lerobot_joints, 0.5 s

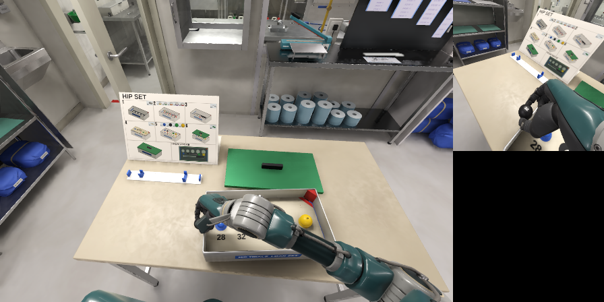R joints 42 22 -77 123 37 -62 54, 303 178 138, -32 31 -90, 70 71 0, 15, tips 15 26 124, 15 66 125, 6 45 62, -10 42 56, -22 41 51. Torso joints 772. Base. Camera 127 26 692, 63 24 -74, 36 -93 0
{"j1.pos": 41.9, "j2.pos": 22.5, "j3.pos": -77.1, "j4.pos": 122.6, "j5.pos": 37.4, "j6.pos": -62.3, "j7.pos": 53.9, "grip.pos": 15, "thumb_x.pos": 14.8, "thumb_y.pos": 25.8, "thumb_z.pos": 124.2, "index_x.pos": 15.4, "index_y.pos": 66.4, "index_z.pos": 125.1, "middle_x.pos": 6.4, "middle_y.pos": 44.9, "middle_z.pos": 62.5, "ring_x.pos": -9.9, "ring_y.pos": 42.5, "ring_z.pos": 56.1, "little_x.pos": -21.7, "little_y.pos": 41.4, "little_z.pos": 51.1, "t1.pos": 771.7, "forward.pos": 0.0, "left.pos": 0.0, "turn_left.pos": 0.0}

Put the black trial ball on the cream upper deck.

{"j1.pos": 49.1, "j2.pos": 37.7, "j3.pos": -75.0, "j4.pos": 118.0, "j5.pos": 63.5, "j6.pos": -50.5, "j7.pos": 29.5, "grip.pos": 1, "thumb_x.pos": 16.1, "thumb_y.pos": 39.5, "thumb_z.pos": 120.4, "index_x.pos": 17.3, "index_y.pos": 52.9, "index_z.pos": 121.2, "middle_x.pos": 6.4, "middle_y.pos": 44.9, "middle_z.pos": 62.4, "ring_x.pos": -10.1, "ring_y.pos": 42.7, "ring_z.pos": 56.0, "little_x.pos": -21.3, "little_y.pos": 41.4, "little_z.pos": 51.0, "t1.pos": 772.7, "forward.pos": 0.0, "left.pos": -0.1, "turn_left.pos": 0.0}
